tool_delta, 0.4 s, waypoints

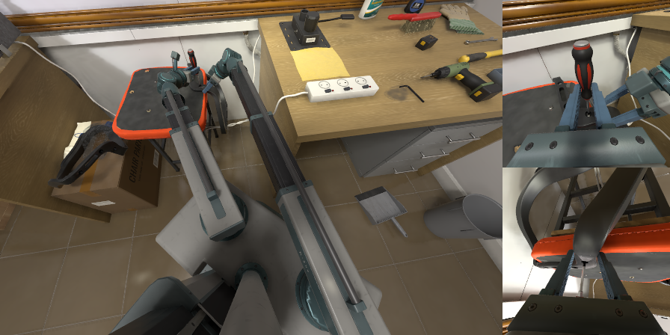R -233 619 786, -63 74 21, -27 4 -96, 47. L -269 522 794, 22 34 92, 97 -1 -23, 20. Camera 1211, 0 89 45, 100 0 0

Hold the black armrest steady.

R500499500501500502491 L500501500544501485480
